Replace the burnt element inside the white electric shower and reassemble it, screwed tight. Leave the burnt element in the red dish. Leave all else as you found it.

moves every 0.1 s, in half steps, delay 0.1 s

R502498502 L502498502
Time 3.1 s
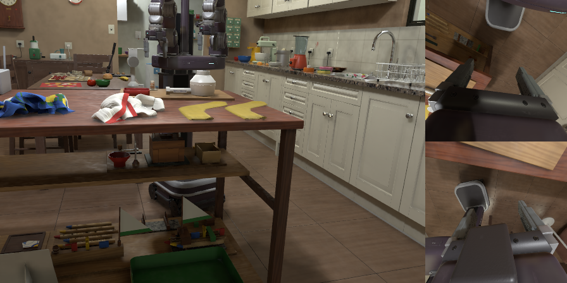C515 R426518728500600500419500442094e431416781 L493508778500600500581500558094e505415835

R502494502 L502496502
R502486502e500488500 L502486502e500488500
R500474502e500474498 L502474502e500474500
R500462502e500462498 L500462502e500462498
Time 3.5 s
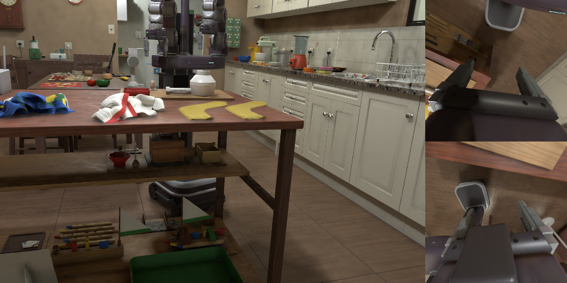C515 R426516728500600500419500442094e431415782 L493506778500600501581500558094e505414836

R502452502e500458502 L500454502e500458502
R502446502e501456506 L502446502e501456504
R502446502e501456506 L502448502e501456504
R502452502e500456502 L502452502e500456502
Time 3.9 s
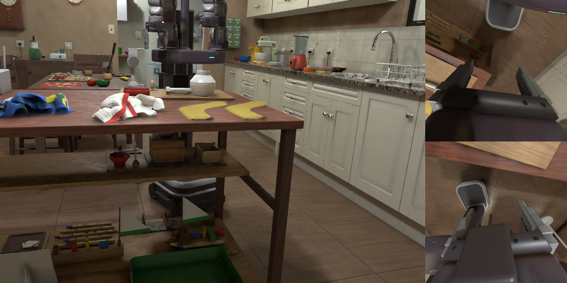C515 R426506728500600500419500442094e432407782 L493496778500600500581500558094e505405836

R502456502e500458500 L502458502e500458500
R502460502e500458498 L502460502e500458500
R502458502e500458500 L502458502e500458500
R502458502e500458498 L502460502e500458500
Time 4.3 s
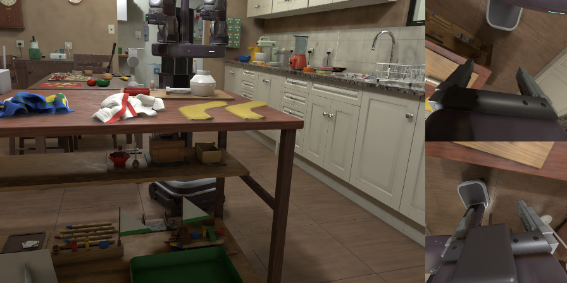C515 R426497728500600500419500442094e432398783 L493487778500600500581500558094e506396836

R500456502e500458500 L502458502e500458500
R500456502e500458500 L502458502e500458500
R502456502e500458500 L502456502e500458500
R502458502e500458500 L501458504e500458500
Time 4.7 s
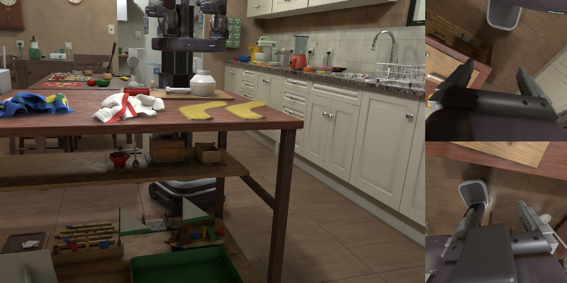C515 R426488728500600500419500442094e432389782 L493479778500600501581500558094e506388836

R502458502e500458498 L501458504e500458500
R502456502e500458500 L500458502e500458500
R502456502e500458500 L500456502e500458500
R502460502e500460498 L502460502e500458498
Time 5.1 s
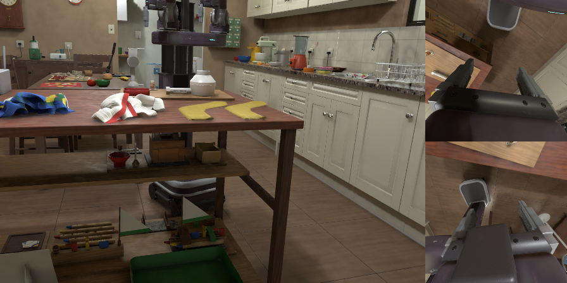C515 R426480728500600500419500442094e432380782 L493470778500600500581500558094e506379836

R502468502e499460494 L502468502e499458496
R502478502e499470494 L502480502e499470494
hold
hold
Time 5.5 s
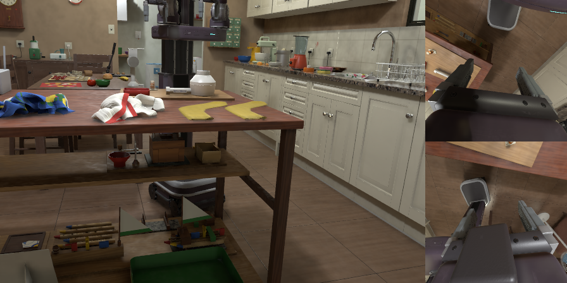C515 R426474728500600500419500442094e431372781 L493464778500600501581500558094e505371835

hold
L502496502
hold
B501499498
B508495489
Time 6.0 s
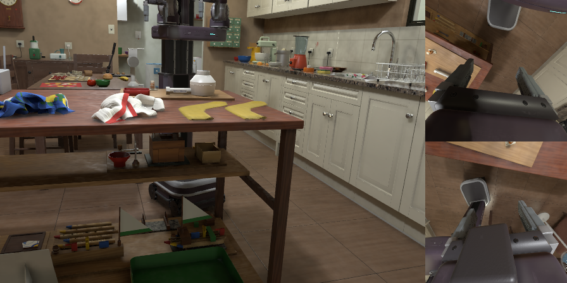C515 R426474728500600500419500442094e431372781 L493464778500600501581500558094e505371835

B519488474
B530480457
B539473444
B546467434
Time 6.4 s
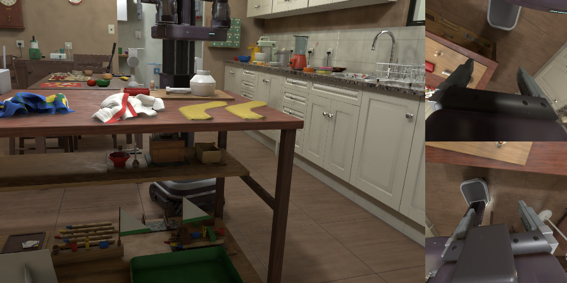C515 R419473725500600499415499447094e428372775 L489464770500600500585500553094e505371824

B549465429
B550464428
B546467433
B541471441
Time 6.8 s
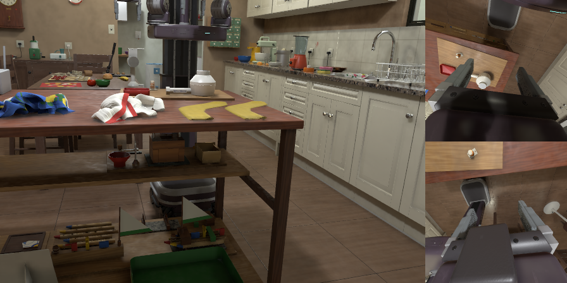C515 R392475707500600500405500468094e414372759 L470465735500600501595500532094e500371792

B533477452
B522485467
B511493484
hold
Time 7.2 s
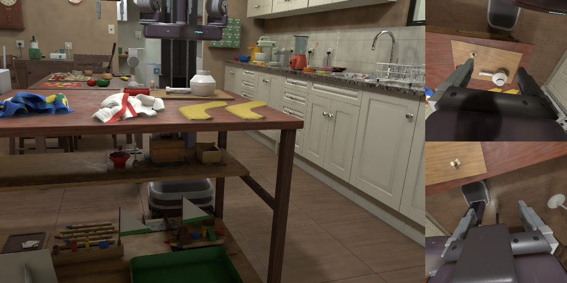C515 R375475702500600500402500480094e403372750 L456465720501600501598499520094e492371770

hold
hold
hold
hold
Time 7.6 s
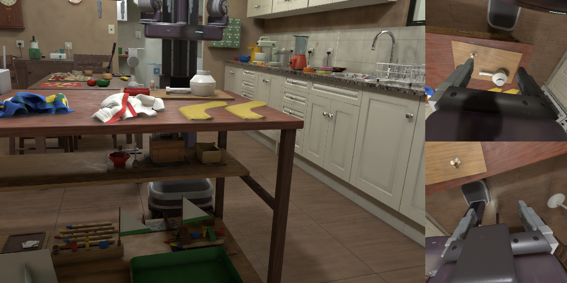C515 R376474704500600500402500480094e402372750 L457464722500600500598500520094e492371769

R520514478497488496462 L508508480500524500482
R545528462494474491500 L521516465500550500500
R565540448491464488500 L532526448500570500500
R573548438491460486500 L536530439500580500500
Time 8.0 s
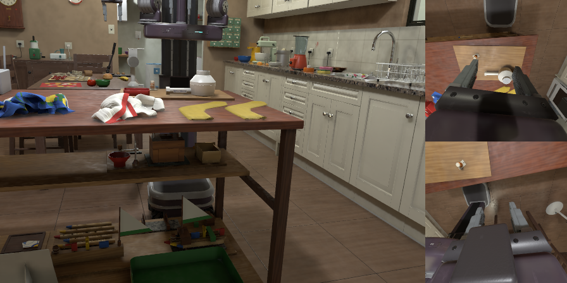C515 R381478698504600498405503468056e402373746 L459467716500600501600500497076e491372766

R574550432489456486500 L536534435500586500500
R574552434489456486500 L533536434498588500500
R575550436489456484500 L532538436498588500500
R576550435489456484500 L535538440498590500500
